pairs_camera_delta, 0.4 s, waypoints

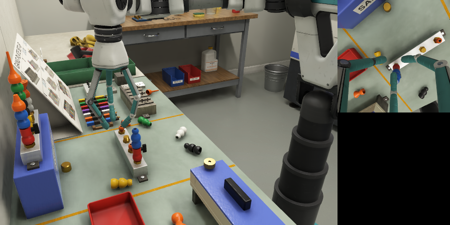R -136 23 720, -2 90 44, 67 -31 67, 35, tips 0 -24 199, 21 12 199, -21 12 200. Base. Camera 510, -1 -88 -47

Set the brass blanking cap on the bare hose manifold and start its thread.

position x=-47 y=+9 z=+11 rotation rx=+1.7 ry=-47.6 rz=-19.6 grip=+1 thumb thumb_x=+0 thumb_y=+0 thumb_z=+0 index index_x=+0 index_y=+0 index_z=-1 middle middle_x=+0 middle_y=+0 middle_z=-1 | base forward=+0 left=+0 turn_left=+0.0
